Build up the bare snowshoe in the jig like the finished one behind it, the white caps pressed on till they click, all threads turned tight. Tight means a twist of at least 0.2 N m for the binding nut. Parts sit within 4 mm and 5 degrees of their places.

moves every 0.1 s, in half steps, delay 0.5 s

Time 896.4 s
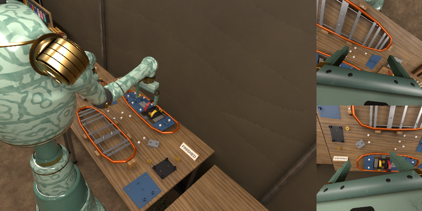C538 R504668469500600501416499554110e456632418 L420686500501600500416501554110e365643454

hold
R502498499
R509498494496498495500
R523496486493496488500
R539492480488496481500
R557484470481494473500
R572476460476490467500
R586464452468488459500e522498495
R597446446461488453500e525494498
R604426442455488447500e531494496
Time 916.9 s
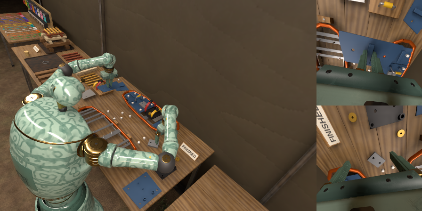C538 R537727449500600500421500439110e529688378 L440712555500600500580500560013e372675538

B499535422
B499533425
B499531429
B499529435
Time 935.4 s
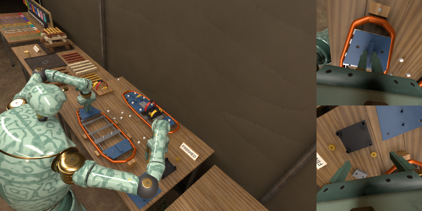C538 R525727423500600500417500444110e512687353 L407737512500600500575500566013e335681524

L499518498
hold
L499502498
hold
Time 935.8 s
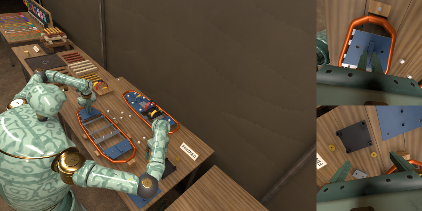C538 R525727423500600500417500444110e512687353 L407740512500600500575500566013e336683524

hold
L498502501500498500521
hold
L500500500500500500500
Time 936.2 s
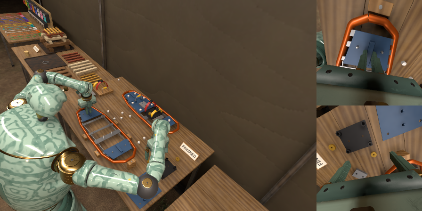C538 R525727423500600500417500444110e512687353 L407743512500600501575499566013e336684524

hold
L500488500
L503472501500498500500
L511464506500492500500
L528468515500482500500
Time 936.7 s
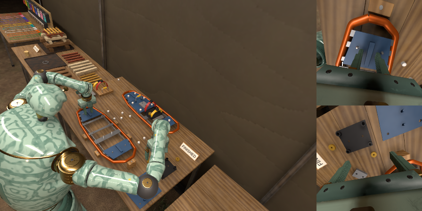C538 R525727423500600500417500444110e512687353 L407744512500600501575499566034e336684524

L542482524500474500500
L548494528500470500500
L551502531500468500500
L553506530500466500500
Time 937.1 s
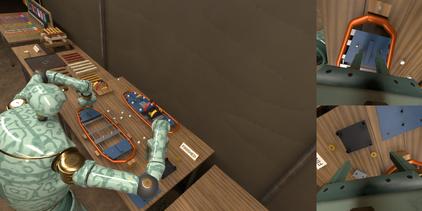C538 R525727423500600500417500444110e512687353 L408739513500600501574499568034e337682524

L553508530502466499500
L553508530502466499500
L553512530501468497500
L553516530499468498500
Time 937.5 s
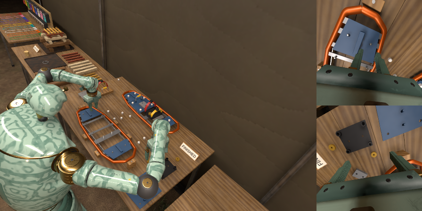C538 R525727423500600500417500444110e512687353 L418737519500600500558500582034e346680524

L548520528500470500500
L537522522502476499500
L522520512502486499500
hold
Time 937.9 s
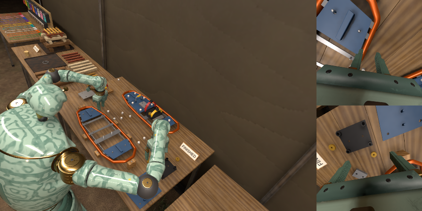C538 R525727423500600500417500444110e512687353 L430739525500600500536500593034e357680523

L501502502501498497500
hold
hold
L499512498
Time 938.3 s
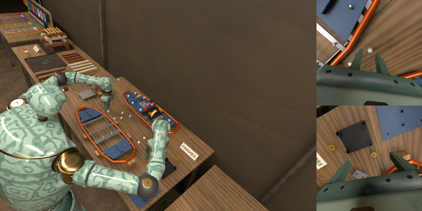C538 R525727423500600500417500444110e512687353 L438744530499600500520501598034e366682521

L499526498
L499532498
L498530501
L498518501
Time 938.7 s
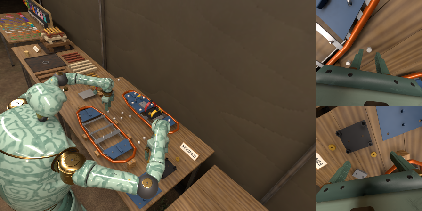C538 R525727423500600500417500444110e512687353 L438744530500600500519500598034e366683521

hold
L499500498
hold
hold
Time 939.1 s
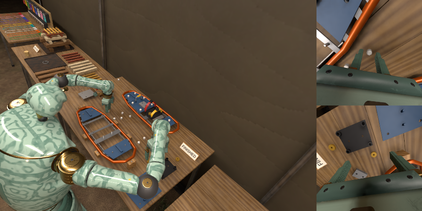C538 R525727423500600500417500444110e512687353 L438750530500600500519500598034e366686521

hold
hold
hold
L498498501
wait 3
R499498498500500500460 L499498498500500500466
R499498498500500500460
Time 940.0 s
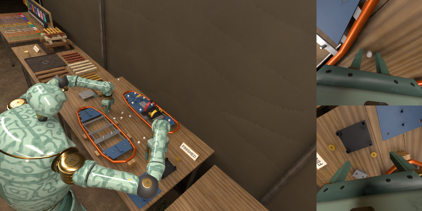C538 R525727423500600500417500444110e512687353 L438751530500600500519500598034e366687521

R500498500500500500460
R500500500500500500460
R498500501500500500460
R497498499500500500463
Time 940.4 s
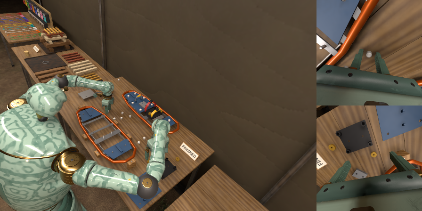C538 R525727423500600500417500444105e512687353 L438751530500600500519500598015e366687521

hold
hold
R490500502 L497490499
R473502509 L495472498500498500500
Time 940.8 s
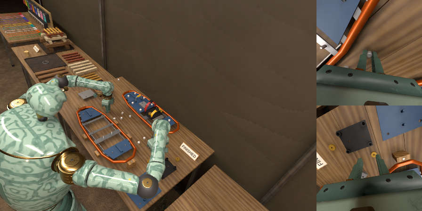C538 R525727423500600500417500444027e512687353 L438751530500600500519500598014e366687521

R454504519 L487456495500492500500
R437506526 L475450491500482500500e474458504
R422510532 L464452486500476500500
R412510534 L456458483500470500500
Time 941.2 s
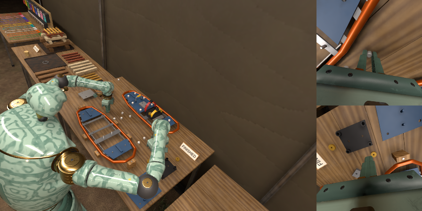C538 R524727423500600500417500444000e512687353 L438751530500600500519500598014e366686521

R407510536 L453470480499468503500
R405510537 L451480481499466503500
R406510539 L453486480498466501500
R406510539 L453490480498466501500
